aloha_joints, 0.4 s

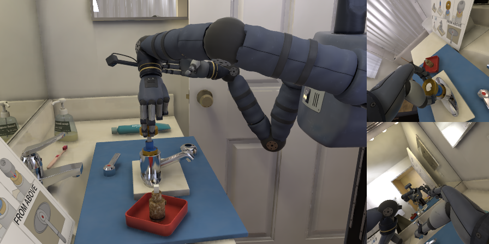R joints 6 14 19 141 43 -53 64, 494 -227 290, 62 78 -5, 75 -58 30, 96, tips 15 -12 123, 21 106 124, 4 106 125, -13 107 122, -28 104 102. L joints 107 -5 -110 58 100 -115 153, 564 29 166, 0 0 -100, 11 -99 0, 42, tips 15 -17 124, 24 -73 126, 7 -74 125, -11 -43 56, -22 -42 51. Torso joints 623. Base. Camera 493 870 453, -2 -95 -31, -100 3 -1
[1.861, -0.088, -1.916, 1.018, 1.737, -2.006, 2.662, 0.43, 0.015, -0.017, 0.124, 0.024, -0.073, 0.126, 0.007, -0.074, 0.125, -0.011, -0.043, 0.056, -0.022, -0.042, 0.051, 0.108, 0.250, 0.323, 2.458, 0.758, -0.921, 1.108, 1.00, 0.015, -0.012, 0.123, 0.021, 0.106, 0.124, 0.004, 0.106, 0.125, -0.013, 0.107, 0.122, -0.028, 0.104, 0.102, 0.623, 0.000, 0.000, 0.000]

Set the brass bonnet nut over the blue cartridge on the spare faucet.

[1.844, -0.089, -1.921, 1.019, 1.728, -1.995, 2.669, 0.28, 0.018, -0.035, 0.121, 0.023, -0.062, 0.124, 0.006, -0.067, 0.123, -0.010, -0.043, 0.056, -0.022, -0.042, 0.051, 0.108, 0.250, 0.324, 2.458, 0.758, -0.921, 1.108, 1.00, 0.015, -0.012, 0.123, 0.021, 0.106, 0.124, 0.004, 0.106, 0.125, -0.013, 0.107, 0.122, -0.028, 0.104, 0.102, 0.623, 0.000, 0.000, 0.000]
